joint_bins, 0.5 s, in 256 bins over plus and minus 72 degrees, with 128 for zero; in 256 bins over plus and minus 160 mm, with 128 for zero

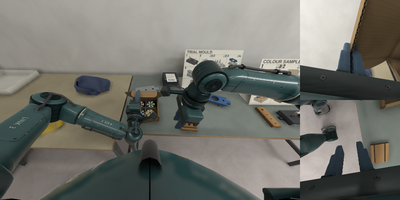R joints 85 45 -80 133 91 -89 -1, 319 -108 196, 2 15 -99, 100 -3 2, 26. L joints 72 23 -118 114 -35 -102 22, 493 61 180, 99 -2 14, 14 0 -99, 2. Torso joints 406. Base. Head 0 46. Camera 110 0 535, 70 0 -72, 0 -100 0

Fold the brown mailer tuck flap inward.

128 128 128 128 128 128 128 60 126 133 139 134 136 136 120 7 128 128 128 128 128 128
